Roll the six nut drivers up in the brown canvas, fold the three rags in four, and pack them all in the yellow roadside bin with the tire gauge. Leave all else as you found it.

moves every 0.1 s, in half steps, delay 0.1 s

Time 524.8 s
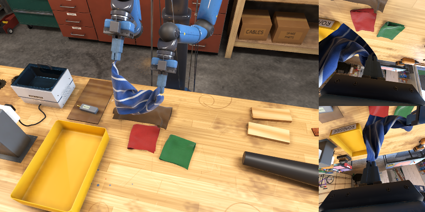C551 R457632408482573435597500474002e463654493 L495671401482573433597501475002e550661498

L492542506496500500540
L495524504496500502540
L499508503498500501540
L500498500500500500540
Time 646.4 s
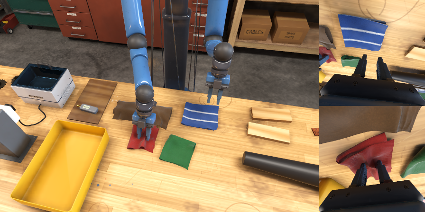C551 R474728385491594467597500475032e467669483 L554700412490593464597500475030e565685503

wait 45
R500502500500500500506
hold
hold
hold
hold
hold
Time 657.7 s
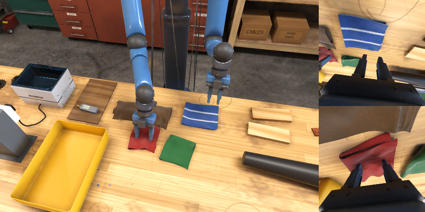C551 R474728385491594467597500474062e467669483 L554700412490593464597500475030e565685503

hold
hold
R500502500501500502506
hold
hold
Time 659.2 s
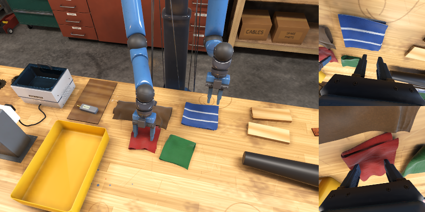C551 R474726385491594467597501474068e467669484 L554701412490593464597500475030e565685503

R501450502
R502462504
R501482502
hold
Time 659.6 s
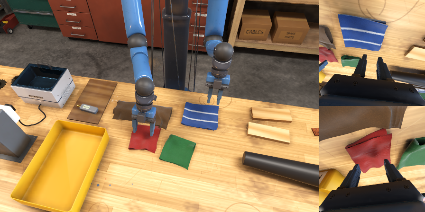C551 R475718386491594467597501475068e468669484 L554700412490593464597500475030e565685503

hold
hold
R490504502501500497497 L531472502494494501500
R482508504503500497495 L563442503486490502500
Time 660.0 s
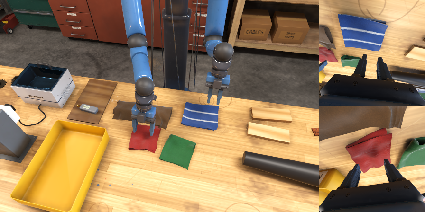C551 R474719386491594468597500475068e467669484 L556698412491592462597500477030e565685504

R480510504503500497500 L572432505483488501500
R483510505503500497500 L572432505483488501500
R481512506505500496500 L571432504483488501500
R480512504505500496495 L572432501483488501500
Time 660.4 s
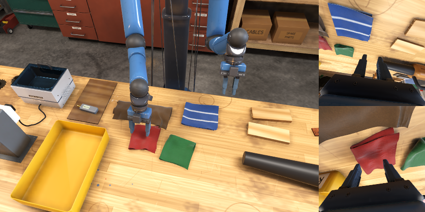C551 R470721387494595470597498475063e465669484 L572683413493586449599499486030e568684503

R479510503503500497500 L572434501483488501500
R479510503503500497500 L571434504481488502500
R480510504505500496500 L572432505481488502500
R482510504 L572432505483488501500
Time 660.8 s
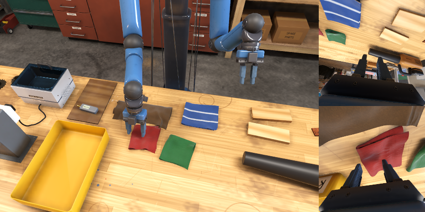C551 R465724388497596473597496474058e462669483 L588668413497578437600500495030e573683499

R490506502502500499500 L574432505483490501500
R496502502502500499497 L569436503485490500500
R500498500500500500497 L542462501491492500500
R500498500500500500497 L513488501
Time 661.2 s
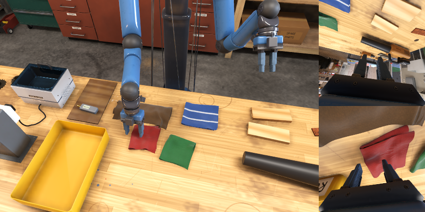C551 R464724388498597474597496475058e461669483 L602656414501571430600500502030e580681493

L498498501498500501500
hold
L498500501
hold
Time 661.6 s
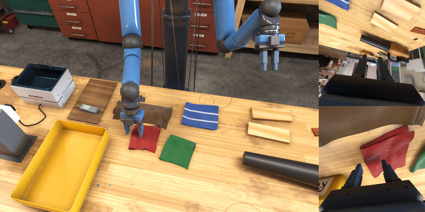C551 R463724388498597474597495475055e461669483 L602656414501571429600500502030e580681494

hold
L500502500
R500498500e500508500 L500508500e500506500
Re500516500 L500516500e501516497
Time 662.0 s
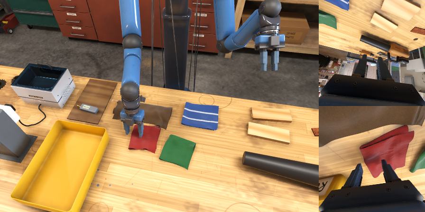C551 R464724388498597474597496475055e461670483 L602657414501571429600500502030e580682494

Re500524500 L500522500e501524497
Re499528498 L500528500e501530497
Re499532498 L501534502e501534497
Re500534496 L501536502e501536497
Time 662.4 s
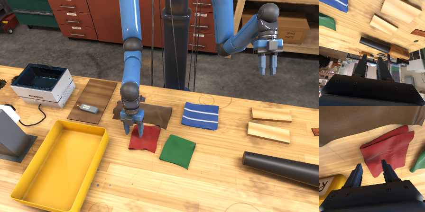C551 R464724388498597474597495475055e461676483 L602663414501571429600500502030e580688494

Re500534496 L500536500e501538497
Re500532496 L500534500e501536497
Re500530496 L498532501e499532498
R500500500e500524496 L498526501e500528500
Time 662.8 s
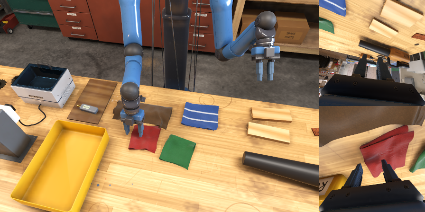C551 R464724388498596474597495475055e462683481 L602671414501571429600500502030e580696494

Re500518496 L500520500e500520500
R500502500 L501512502e500512500
L501506502
hold
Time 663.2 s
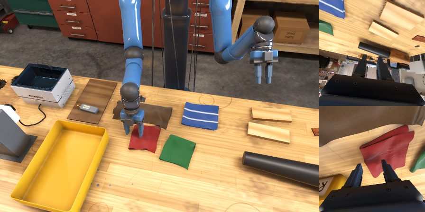C551 R464724388498597474597496475055e462686481 L602674414501571429600500502030e580699494

hold
hold
R500506500
R501512502
R499514503
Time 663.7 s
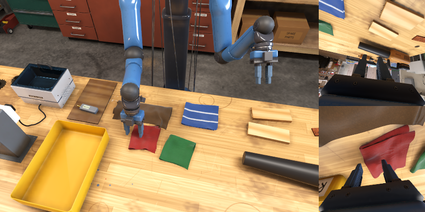C551 R464726388498597474597496475055e462686481 L602674414501571429600500502030e580699494

R498514501
R500516500
R501514502
R501508502
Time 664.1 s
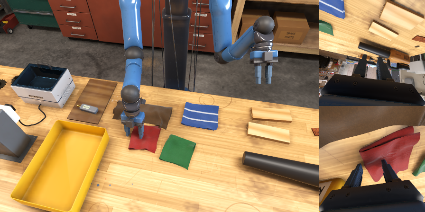C551 R464729388498597474597496475055e462686482 L602674414501571429600500502030e580699494

R500502500500500500496
R502502499
R504502498500500500492
R506500499
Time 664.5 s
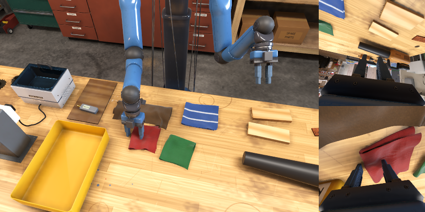C551 R464729388498597474597495475055e462686482 L602674414501571429600500502030e580699494

R506500499500500500487
R504502500
R504502498499500498494
R505500498
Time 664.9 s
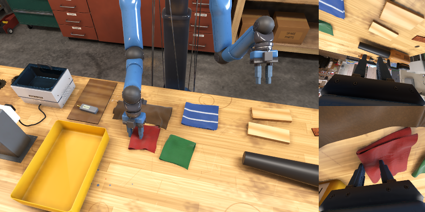C551 R465729388498596474597495475036e462686482 L602674414501571429600500502030e580699494

R506500499499500498496
R506502499
R505502498499500498495
R505500498
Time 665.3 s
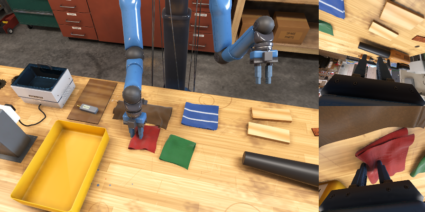C551 R466729387500596473596493474027e462686482 L602674414501571429600500502030e580699494

R504502500499500498495
R504502500498500496500
R505502498499500494495
R505502498
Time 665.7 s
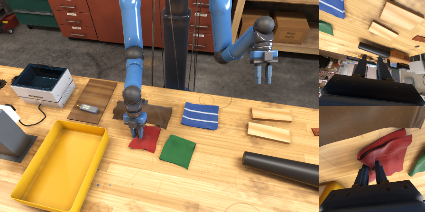C551 R467729387502596473596490475018e462686482 L602674414501571429600500502030e580699494

R504500500498500496495
R506500499
hold
R504500498
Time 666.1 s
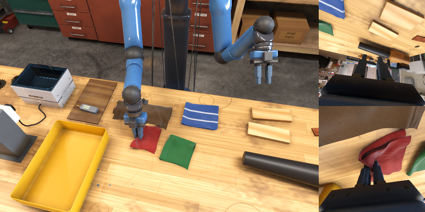C551 R468729387504596472596489475013e462687482 L602674414501571429600500502030e580699494

R502502499500500500493
R500502500500500500493
R500502500
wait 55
R504488498
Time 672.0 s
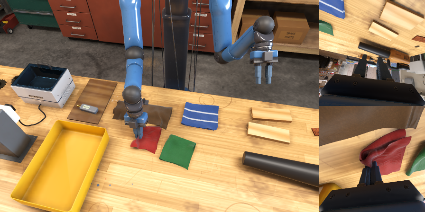C551 R469729387504596472596489475007e462686482 L602674414501571429600500502030e580699494

R509474496502500504500
R512468493
R512466493502500504500
R511464495502500505500
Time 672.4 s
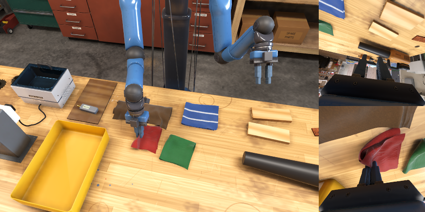C551 R471724386502596473596491475007e464684479 L602674414501571429600500502030e580699494

R511466495
R508464494500500504500
R504462494498500505500
R501462493498500505500
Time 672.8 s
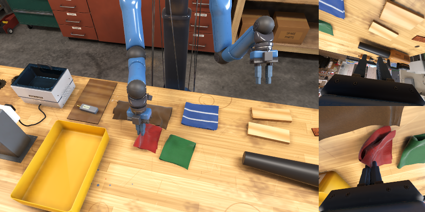C551 R473716384498596473597494475007e466682476 L602674414501571429600500502030e580699494

R501462493498500505500
R504462494498500505500
R504462494498500505500
R503462492498500505500
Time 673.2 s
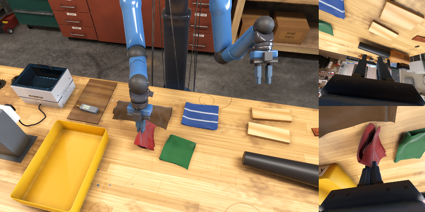C551 R473708383495596472597498475007e467679473 L602674414501571429600500502030e580699494

R501462493498500505500
R490462493497500503500
R480460489
R475460489498500501500
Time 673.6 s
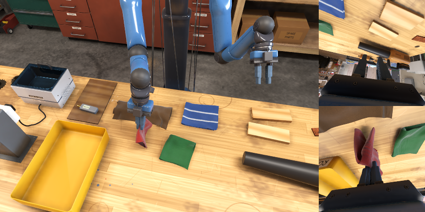C551 R472699381492595470597500475007e467676470 L602674414501571429600500502030e580699494

R477460488498500501500
R477460488498500501500
R475460489498500501500
R475458489496500502500
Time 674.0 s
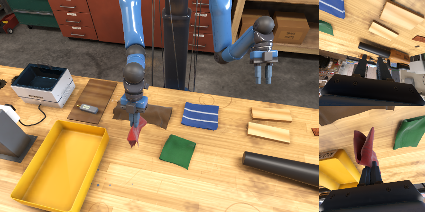C551 R467691378491595469597500475007e465672467 L602674414501571429600500502030e580699494

R475462489
R470468487
R464474487
R461476486
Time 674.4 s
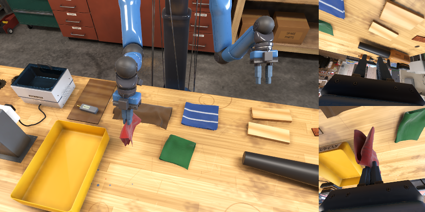C551 R461683376491594467597501475007e462668463 L602674414501571429600500502030e580699494

R461478486
R461476486
R461476486
R461476486
